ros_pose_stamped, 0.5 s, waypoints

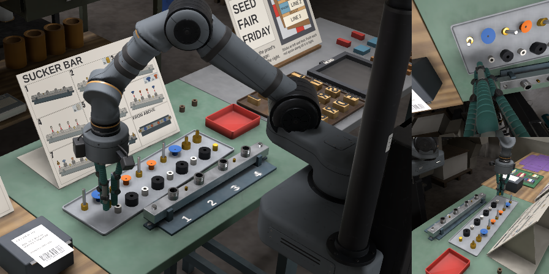R 524 242 59, 1 0 -100, 55 -84 1, 13. Camera -468 1064 1046, 55 -64 -53, -74 -67 5
pose: {position: {x: 0.5243, y: 0.2425, z: 0.0585}, orientation: {x: 0.959, y: 0.285, z: 0.002, w: 0.002}}
gripper: {position: 0.0133}

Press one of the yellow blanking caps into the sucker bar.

pose: {position: {x: 0.4781, y: 0.1445, z: 0.1006}, orientation: {x: 0.959, y: 0.285, z: -0.001, w: 0.003}}
gripper: {position: 0.0070}
